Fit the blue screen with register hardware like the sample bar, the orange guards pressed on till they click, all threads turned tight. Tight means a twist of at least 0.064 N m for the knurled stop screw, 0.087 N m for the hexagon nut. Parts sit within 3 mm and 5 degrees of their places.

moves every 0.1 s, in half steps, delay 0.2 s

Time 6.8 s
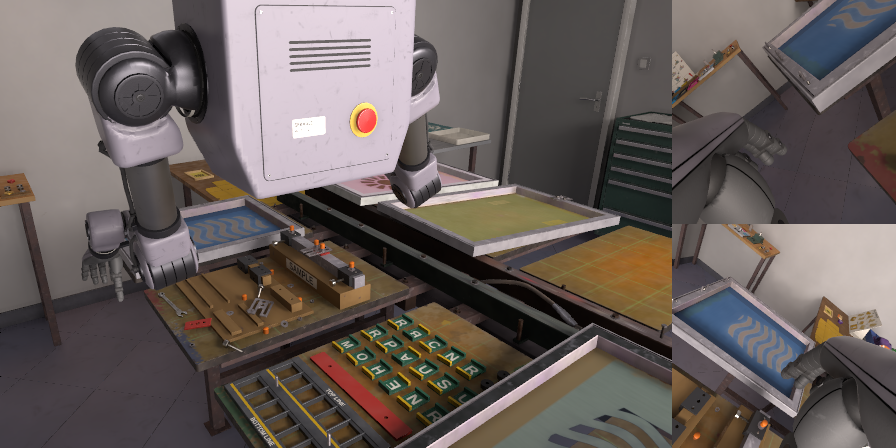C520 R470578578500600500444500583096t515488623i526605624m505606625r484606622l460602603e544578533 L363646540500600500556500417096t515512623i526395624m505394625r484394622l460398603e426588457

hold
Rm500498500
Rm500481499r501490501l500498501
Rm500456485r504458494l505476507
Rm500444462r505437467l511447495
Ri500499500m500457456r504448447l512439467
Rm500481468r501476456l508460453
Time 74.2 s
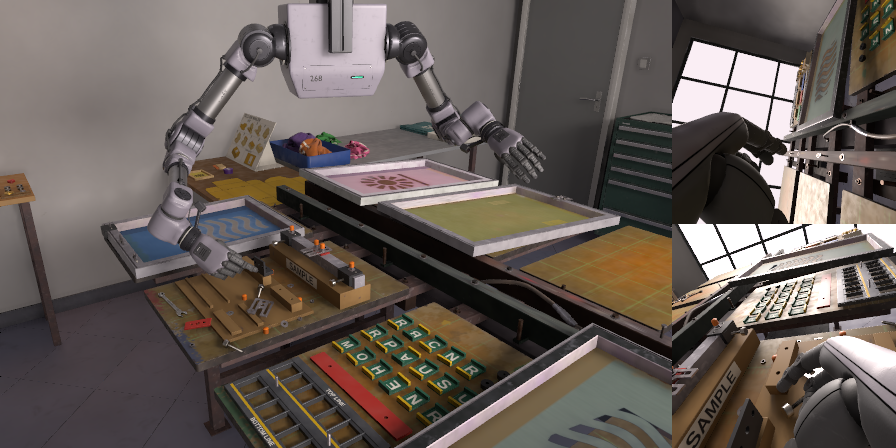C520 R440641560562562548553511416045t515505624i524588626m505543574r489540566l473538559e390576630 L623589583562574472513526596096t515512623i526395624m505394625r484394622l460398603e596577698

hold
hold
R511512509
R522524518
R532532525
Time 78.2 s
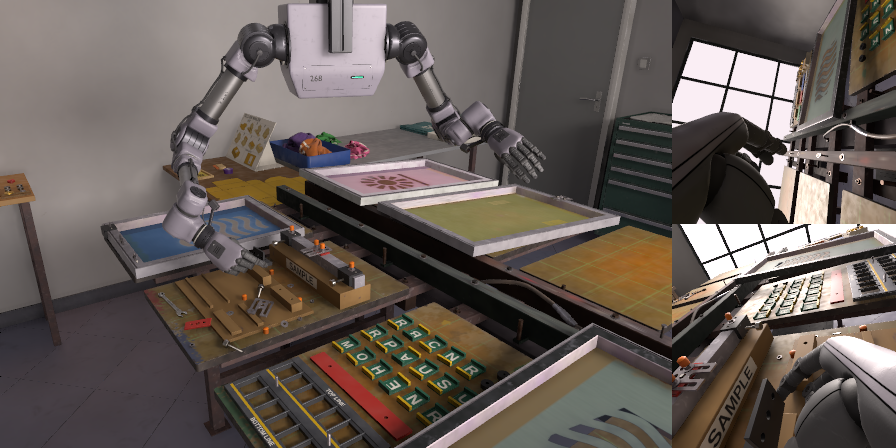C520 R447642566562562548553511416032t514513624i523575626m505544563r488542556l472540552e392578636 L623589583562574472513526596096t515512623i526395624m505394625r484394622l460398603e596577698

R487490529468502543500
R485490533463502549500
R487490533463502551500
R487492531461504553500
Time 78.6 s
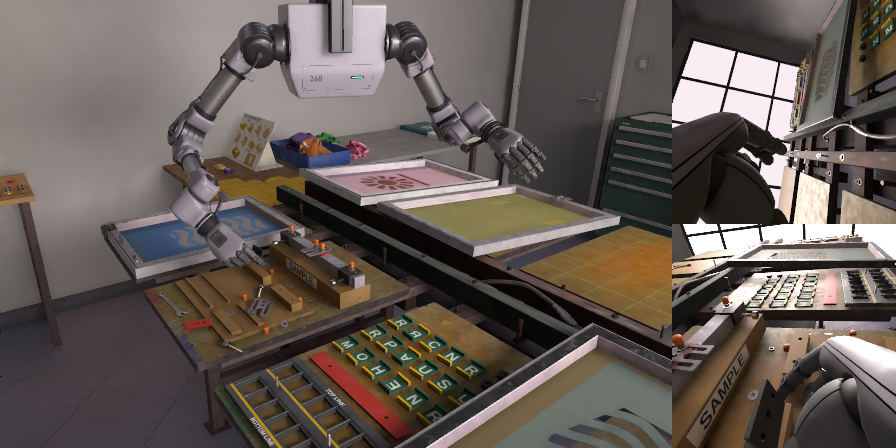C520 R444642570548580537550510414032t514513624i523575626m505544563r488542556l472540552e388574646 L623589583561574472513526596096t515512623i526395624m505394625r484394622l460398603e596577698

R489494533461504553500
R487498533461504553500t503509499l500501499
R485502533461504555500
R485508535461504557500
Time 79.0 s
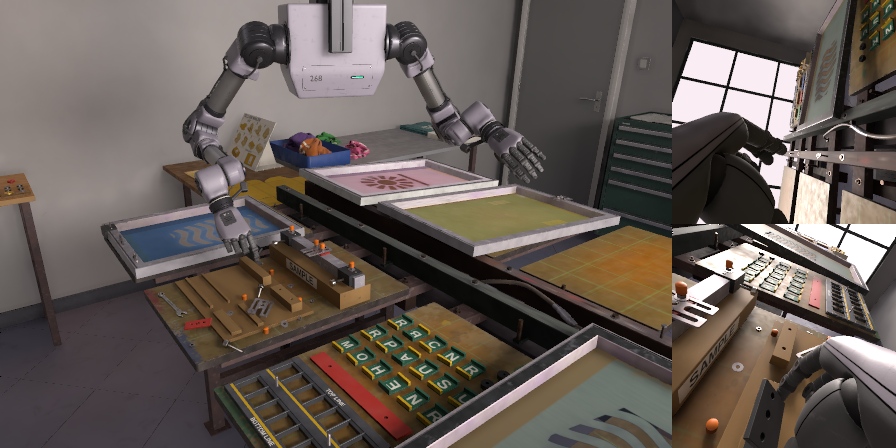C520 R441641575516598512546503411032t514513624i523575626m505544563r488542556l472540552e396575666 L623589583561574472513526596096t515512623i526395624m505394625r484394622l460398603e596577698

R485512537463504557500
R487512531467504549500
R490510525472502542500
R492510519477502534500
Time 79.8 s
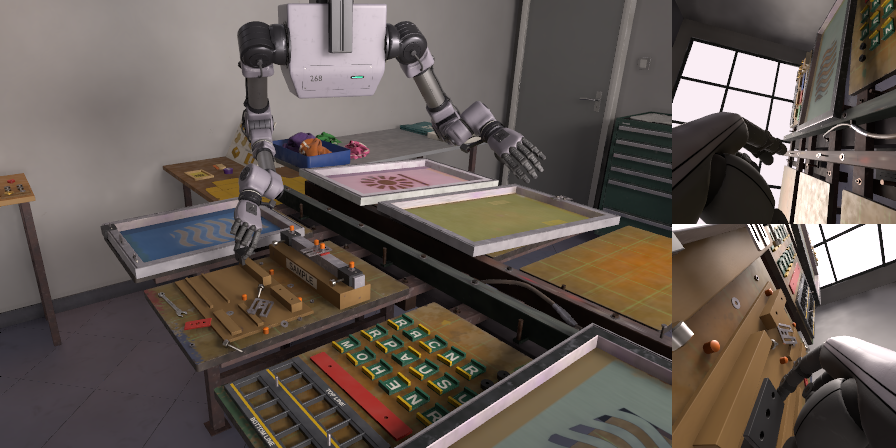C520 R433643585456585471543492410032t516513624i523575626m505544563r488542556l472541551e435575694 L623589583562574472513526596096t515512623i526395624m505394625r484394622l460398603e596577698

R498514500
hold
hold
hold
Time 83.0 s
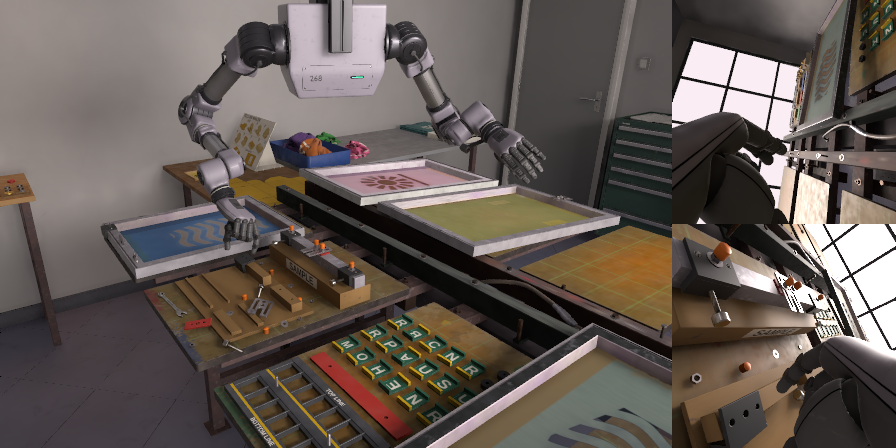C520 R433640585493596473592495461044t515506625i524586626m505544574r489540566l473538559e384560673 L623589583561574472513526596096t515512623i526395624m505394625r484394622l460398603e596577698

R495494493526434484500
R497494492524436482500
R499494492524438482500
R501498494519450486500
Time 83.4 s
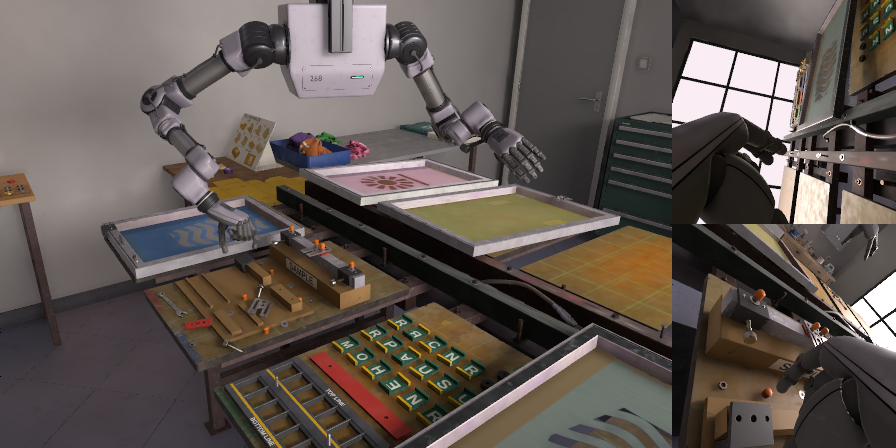C520 R433640585513599491599488506044t515506625i524586626m505544574r489540566l473538559e371553646 L623589583562574472513526596096t515512623i526395624m505394625r484394622l460398603e596577698

R500500496515462491500
R498500498511478495500
hold
R500502498502498500500
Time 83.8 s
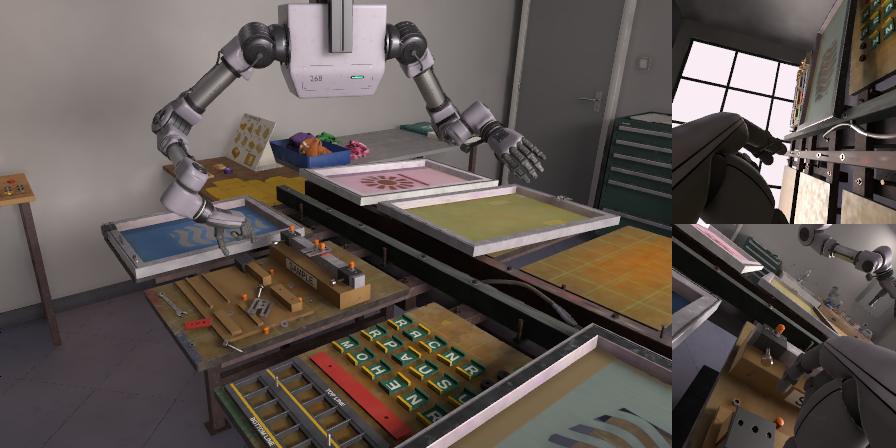C520 R433638585523597510588475539044t515506625i524586626m505544574r489540566l473538559e381567638 L623589583562574472513526596096t515512623i526395624m505394625r484394622l460398603e596577698

R500502500
hold
hold
Ri500498500
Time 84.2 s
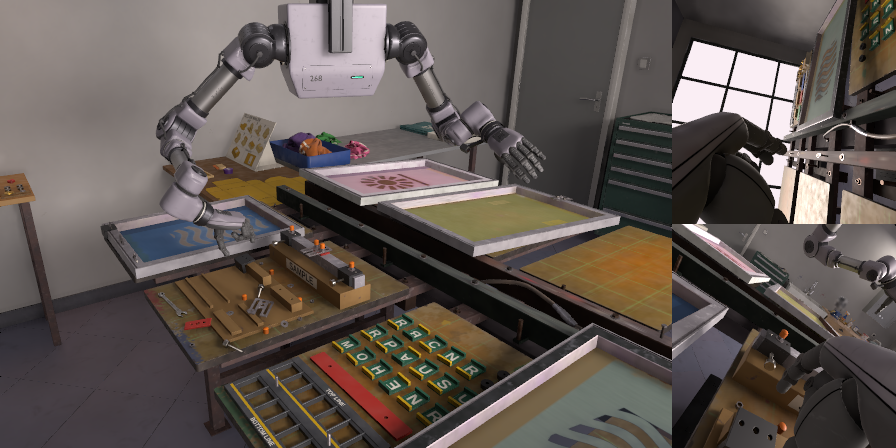C520 R433639584523596514587473542044t515506625i524586626m505544574r489540566l473538559e383569636 L623589583562574472513526596096t515512623i526395624m505394625r484394622l460398603e596577698

Rt500503500i500495500
hold
Rt500503500
Rt500503500
hold
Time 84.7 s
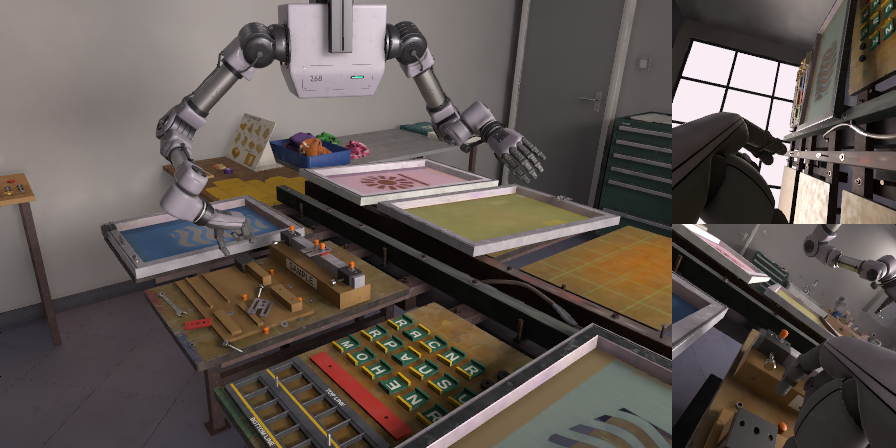C520 R433638584523596514587473542040t515508625i524582626m505544574r489540566l473538559e383569636 L623589583562574472513526596096t515512623i526395624m505394625r484394622l460398603e596577698

Rt500502500
Rt500502500i500495500
Rt501512499i499485498m500500498r500500498l500500498
Rt500501500i500501500m500500501r500500501l500500501
Rm500500501r500500501
Ri501509501m500500501
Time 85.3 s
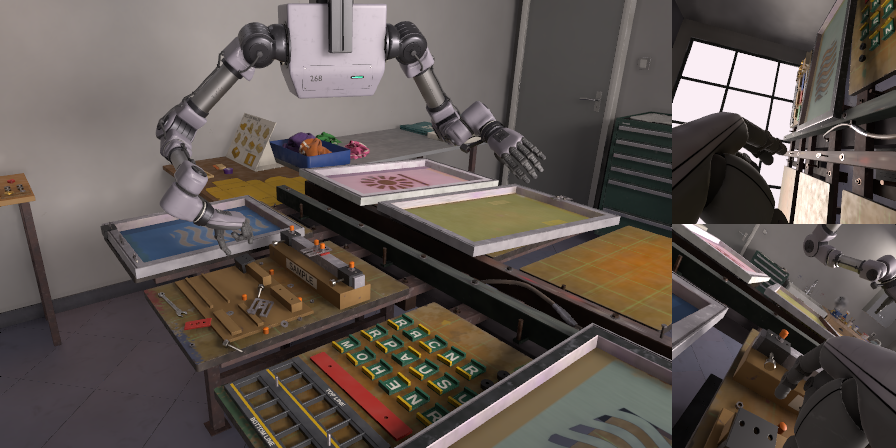C520 R433639584523596514587473542032t515513624i523576625m505544574r489540565l473538559e383569636 L623589583562574472513526596096t515512623i526395624m505394625r484394622l460398603e596577698

hold
hold
R500504500
R502520502502500500500
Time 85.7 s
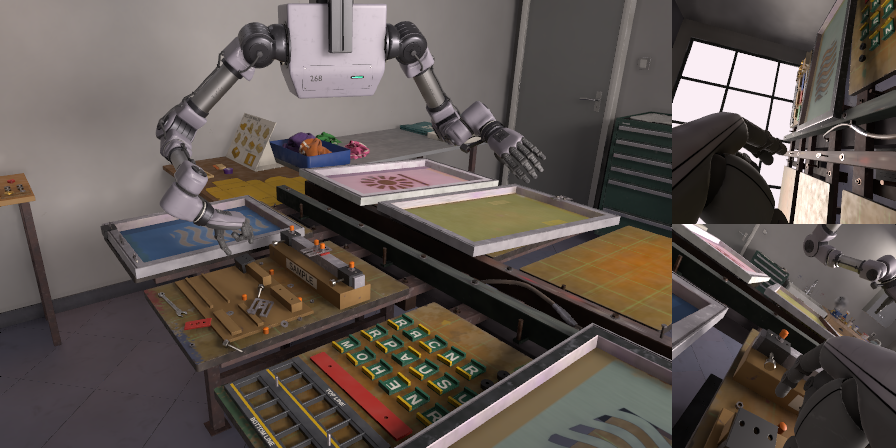C520 R433639584523596514587473542035t515512625i524581626m505544574r489540566l473538560e383569636 L623589583562574472513526596096t515512623i526395624m505394625r484394622l460398603e596577698

R506534505504502502500
R510542505
R510540505
R508532505
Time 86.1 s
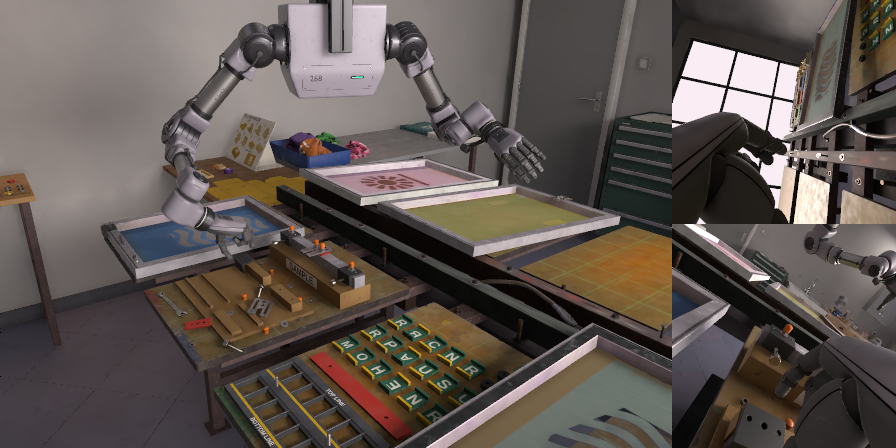C520 R434643585522596515587473541035t515512625i524581626m505544574r489540566l473538560e386573637 L623589583562574472513526596096t515512623i526395624m505394625r484394622l460398603e596577698

R506522505
R502512502
hold
hold
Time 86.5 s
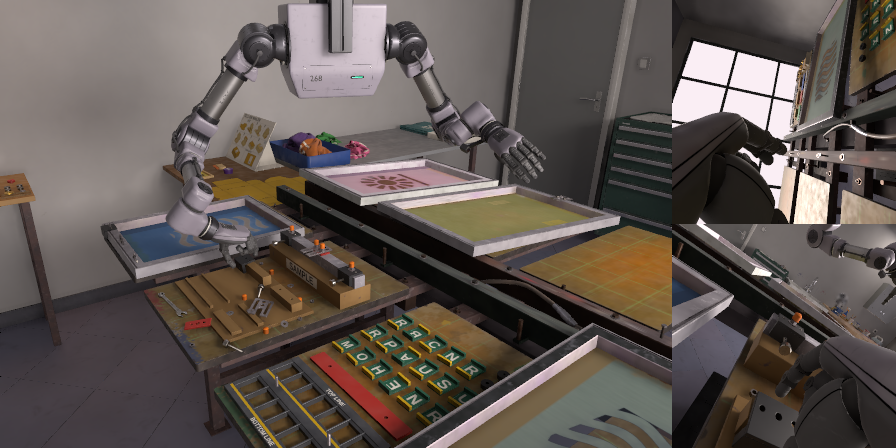C520 R435649586522596515587473541035t515512625i524581626m505544574r489540566l473538560e392578638 L623589583562574472513526596096t515512623i526395624m505394625r484394622l460398603e596577698

hold
Rt500503500i500498500
Rt500506500i500495500
hold
Rt500504500i500495500
Rt500503500i500495500
Rt500503500i500495500
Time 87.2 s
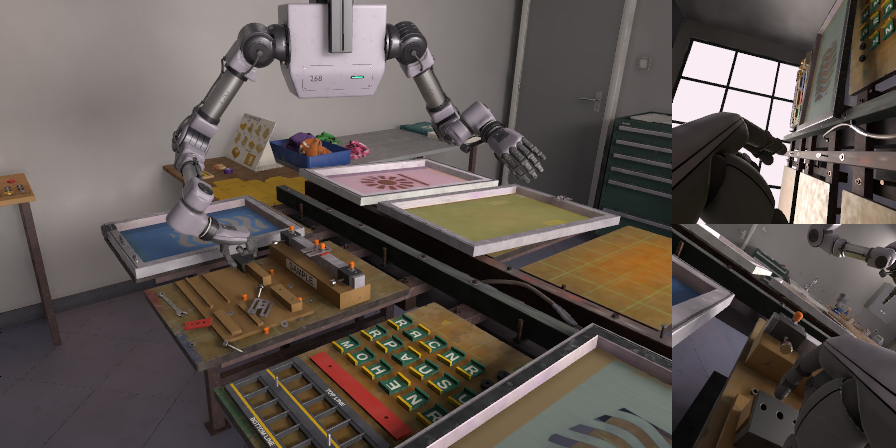C520 R435649586522596515587474541029t515516625i523577626m505544574r489540566l473538560e393578638 L623589583562574472513526596096t515512623i526395624m505394625r484394622l460398603e596577698

Rt500504500i500495500
Rt500501500i500498500
Rt500505499i499495499m500500499r500500499l500500499
Rt501509498i500491498m500500497r500500497l500500497
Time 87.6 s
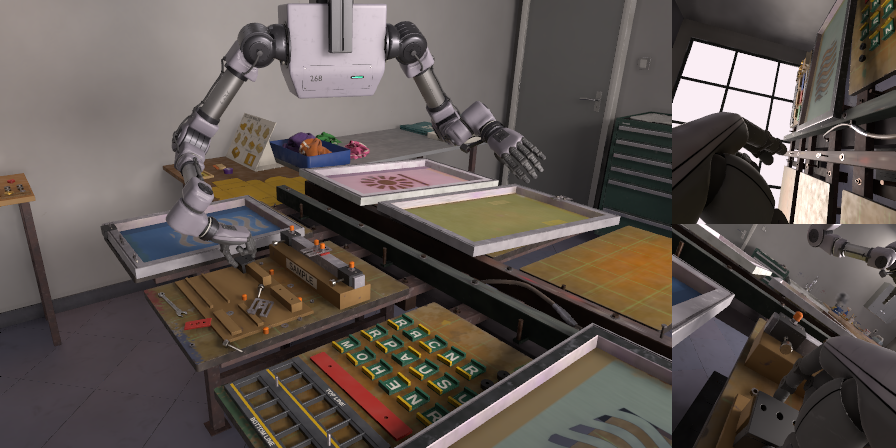C520 R435649586522596515587474541024t515519625i523573626m505544574r489540566l473538560e392578638 L623589583562574472513526596096t515512623i526395624m505394625r484394622l460398603e596577698

R500498500
R498490498t501510499i499490498m500500497r500500497
R496482496m500500497r500500497l500500498
R492472495m500500497l500500498
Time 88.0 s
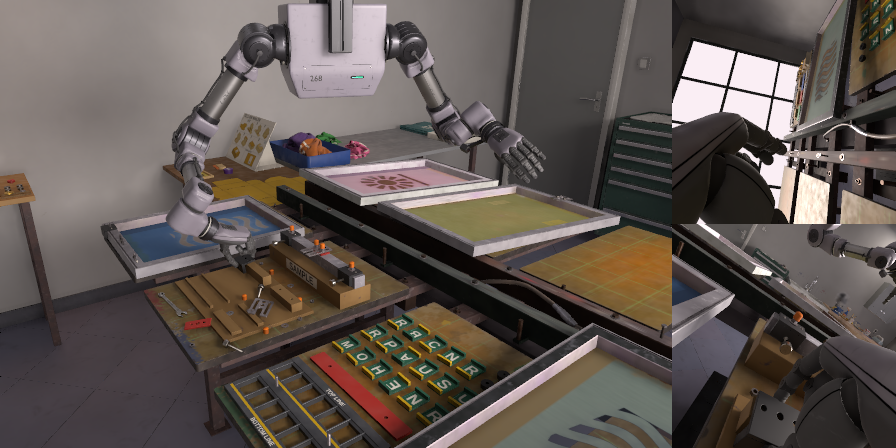C520 R435649586522596515587473541023t515520624i523572626m505544572r489540563l473538557e392578638 L623589583562574472513526596096t515512623i526395624m505394625r484394622l460398603e596577698

R492464495i499491498m500500497r500500497l500500498
R492458497m500500497r500500497l500500498
R496458498
R500474500m500500497r500501497l500501498
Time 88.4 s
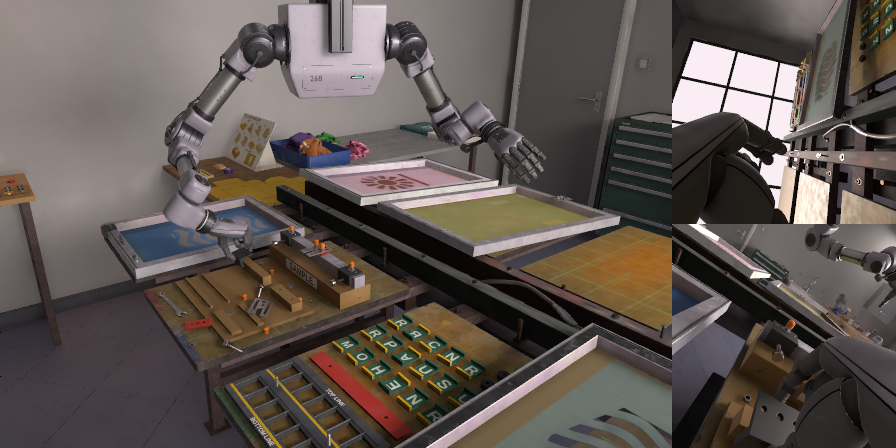C520 R434643585522596515587474541023t514520625i523571626m505544568r489540560l473538555e388574637 L623589583561574472513526596096t515512623i526395624m505394625r484394622l460398603e596577698

hold
Rt502510498m500500497l500501498
Rm500501498r500501499l500501498
B499499500
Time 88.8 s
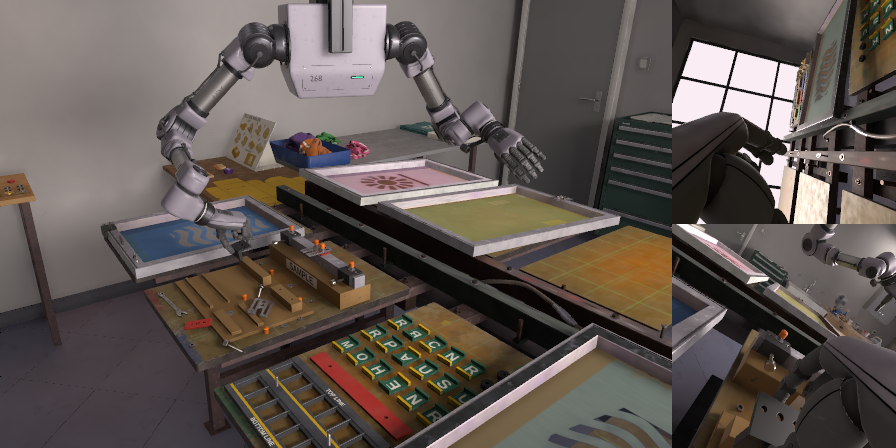C520 R434638585522596515587474541023t514520625i523571626m505544565r488541557l473539553e383570637 L623589583562574472513526596096t515512623i526395624m505394625r484394622l460398603e596577698

B495493500
B489483500
B482472500
B475462499
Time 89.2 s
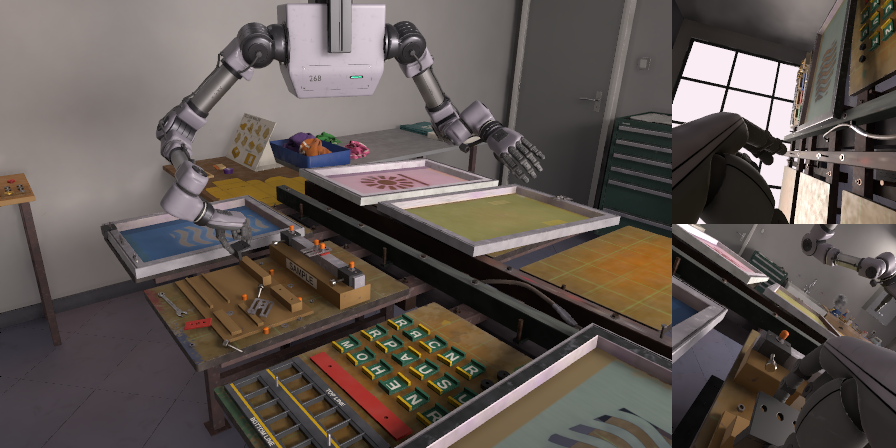C520 R432639586522596515587473541023t514520624i523571626m505545563r488542556l472540551e382570637 L622589584562574472513526596096t515512623i526395624m505394625r484394622l460398603e595577699

B470454499
B466448500
B464445500
B464445500
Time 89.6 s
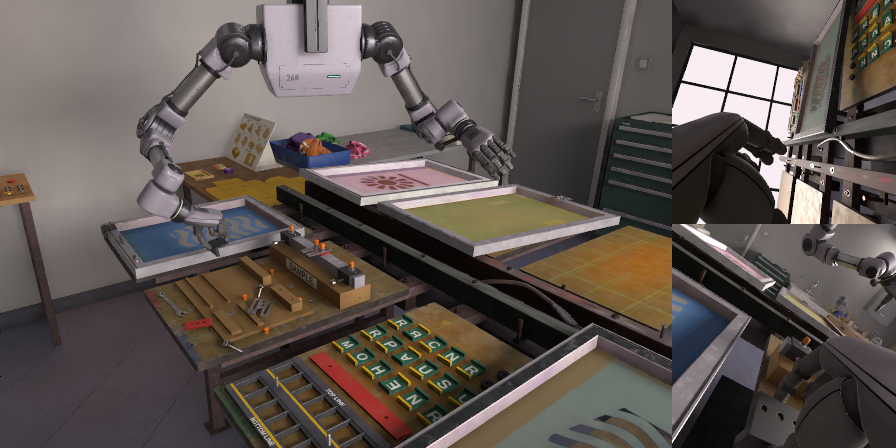C520 R413639592522596515587473541023t514520624i523571626m505545563r488542556l472540551e366570643 L603589590561574472513526596096t515512623i526395624m505394625r484394622l460398603e579577704

B465447500
B468450500
B472458499
B479468499
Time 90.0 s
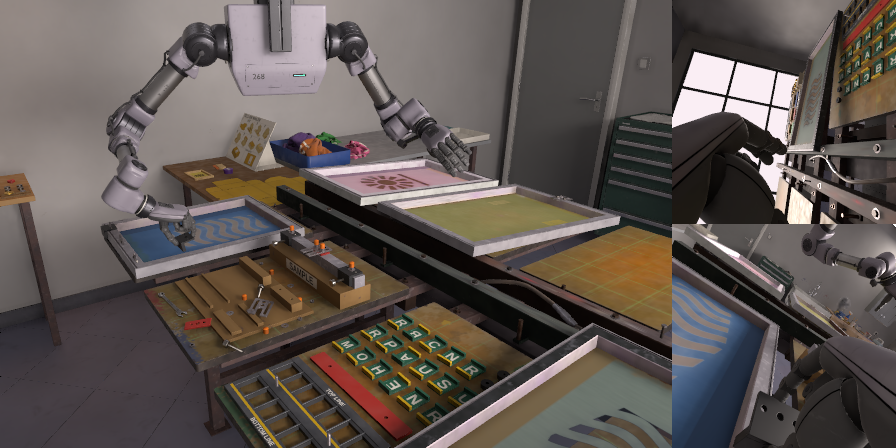C520 R388639601522596515587474541023t514520624i523571626m505545563r488542556l472540551e341570652 L577589599561574472513526596096t515512623i526395624m505394625r484394622l460398603e553577713

R504500498 B486478500
B494490500
hold
hold
